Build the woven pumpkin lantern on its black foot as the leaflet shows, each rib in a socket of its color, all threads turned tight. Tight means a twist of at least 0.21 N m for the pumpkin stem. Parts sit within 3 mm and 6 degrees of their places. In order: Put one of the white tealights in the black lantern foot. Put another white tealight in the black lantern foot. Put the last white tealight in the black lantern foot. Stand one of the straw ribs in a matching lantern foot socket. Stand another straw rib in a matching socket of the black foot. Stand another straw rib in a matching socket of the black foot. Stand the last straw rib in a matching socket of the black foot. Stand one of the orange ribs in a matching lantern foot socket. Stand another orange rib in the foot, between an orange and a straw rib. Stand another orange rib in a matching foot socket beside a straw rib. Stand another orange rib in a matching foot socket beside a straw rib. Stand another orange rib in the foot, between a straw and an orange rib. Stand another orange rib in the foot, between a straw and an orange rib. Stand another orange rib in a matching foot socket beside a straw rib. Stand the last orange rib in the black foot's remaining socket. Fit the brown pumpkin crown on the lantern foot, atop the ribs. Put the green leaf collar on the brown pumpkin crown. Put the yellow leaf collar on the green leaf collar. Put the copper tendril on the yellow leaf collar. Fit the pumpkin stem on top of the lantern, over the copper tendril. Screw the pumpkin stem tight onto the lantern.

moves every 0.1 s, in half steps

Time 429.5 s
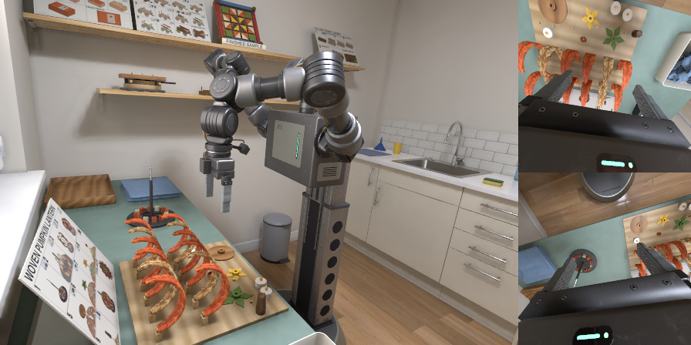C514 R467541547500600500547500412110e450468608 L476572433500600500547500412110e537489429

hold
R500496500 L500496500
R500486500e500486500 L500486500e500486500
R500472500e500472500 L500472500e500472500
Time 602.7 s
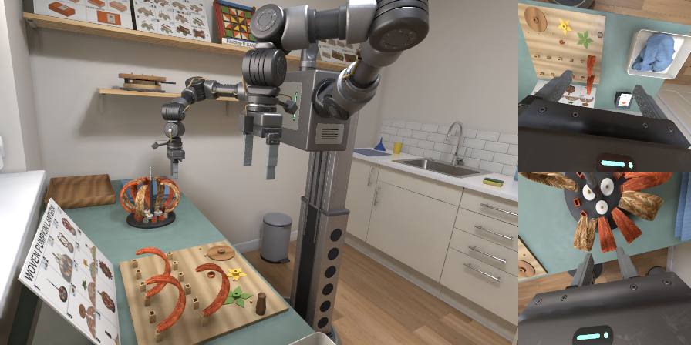C514 R408597576499600498455501589049e422498629 L502541406500600500541500409110e560460395

R476470385500524500500e474484393
R471490365502528501500e476498369
R471502365503528500500
R472502364502528501500
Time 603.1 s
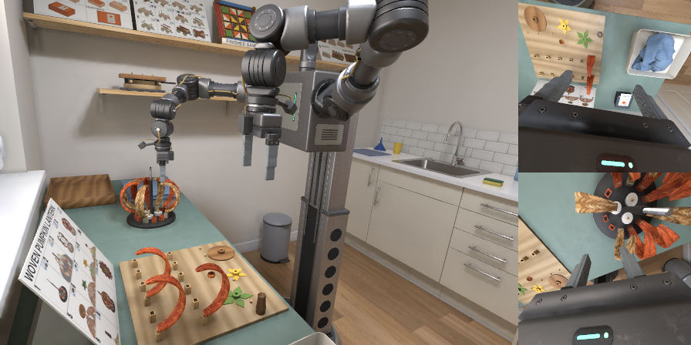C514 R402595549499600500473500596053e418497605 L502541406500600500541500409110e561460395

R475504366499528502500
R472502367499528502500
R473504369499526502500
R473504375500524503500
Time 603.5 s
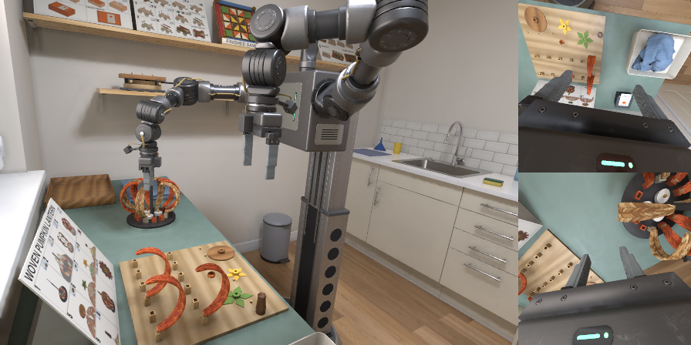C514 R397596522498600500492500600053e421501576 L502541406500600500541500409110e560460395

R477504396500522503500
R483502421500516503500
R489500456500510503500
R495500483
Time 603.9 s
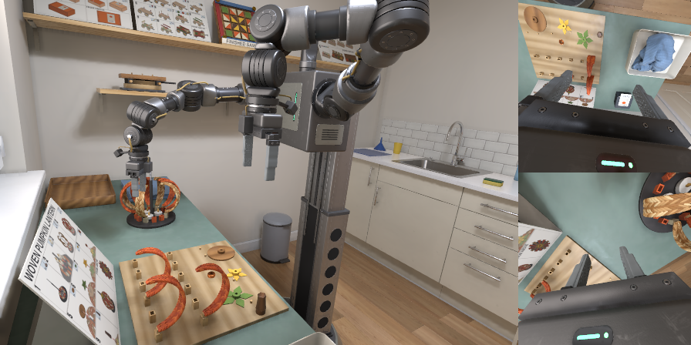C514 R395596507497600501503499600053e430505554 L502541406500600500541500409110e560460395

R496500499
hold
hold
B500500503
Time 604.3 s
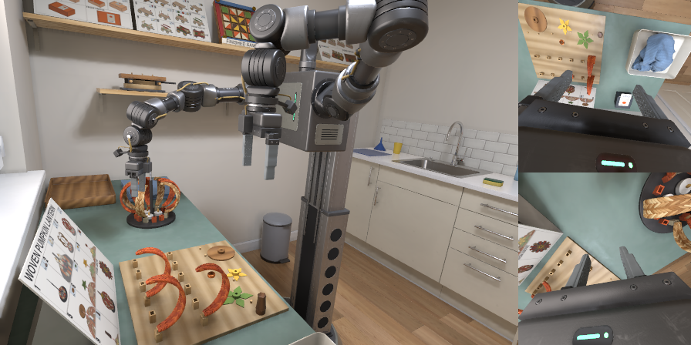C514 R394596508497600500503500600053e431506553 L502541406500600500541500409110e560460395

B500500513
B500500527
R502498497 L504500498 B500500542
B500500554
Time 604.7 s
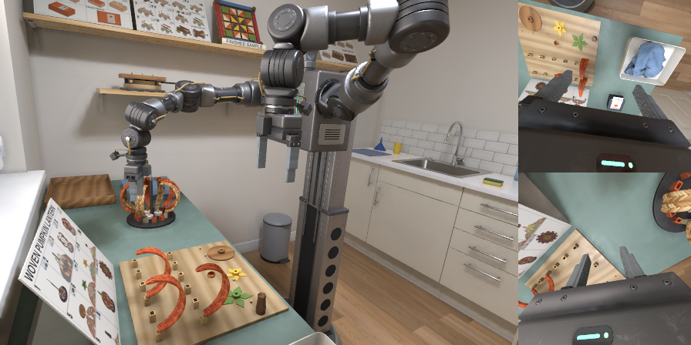C514 R397597497497600500496500600053e431506545 L511541403500600500547500412110e571460396

R505498494 B500500565
L506500499 B500500571
B500500577
L503498502 B500500577
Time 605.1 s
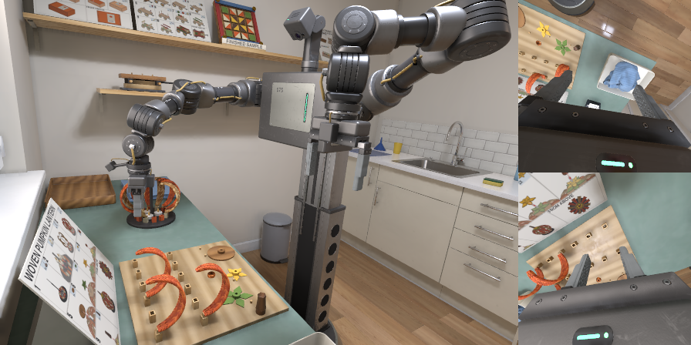C514 R413596462497600500474500596053e435506520 L546541396500600500566500425110e601460402

B500500576
B500500573
B500500566
B500500555
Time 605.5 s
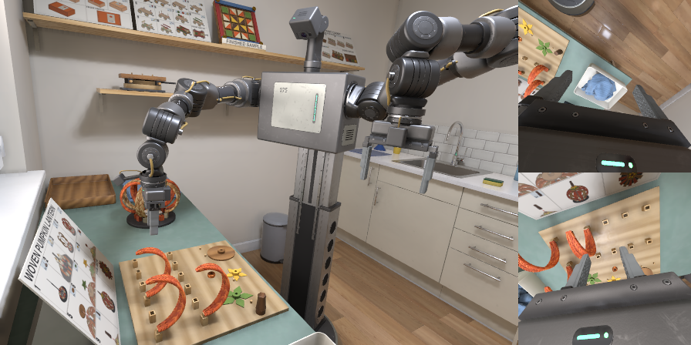C514 R434596435497600499455499589053e443506495 L577541397500600500580500439110e631461415

L497500500 B500500542
R495500503498500499500 B500500528
L493498502 B500500513
R492500504 L492498501
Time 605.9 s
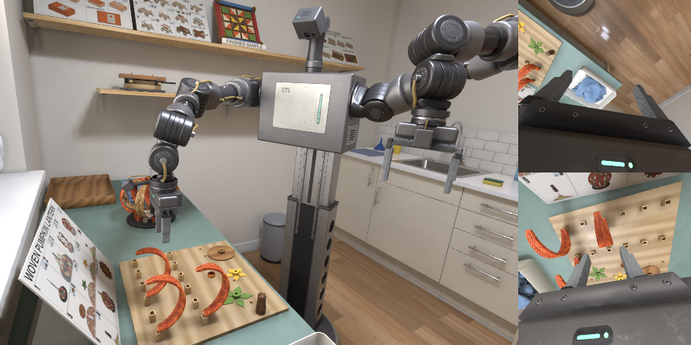C514 R442596427497600499449500586053e448506486 L587541399500600500584500445110e642461422

hold
R499500502
hold
hold
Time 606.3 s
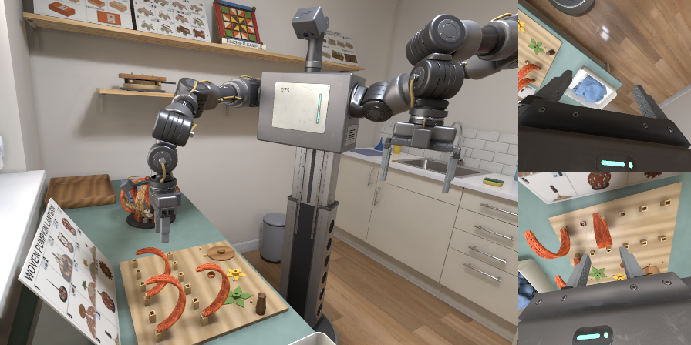C514 R441596428498600498449500586053e447505486 L586541399500600500584500445110e642460421

hold
hold
hold
R500524500
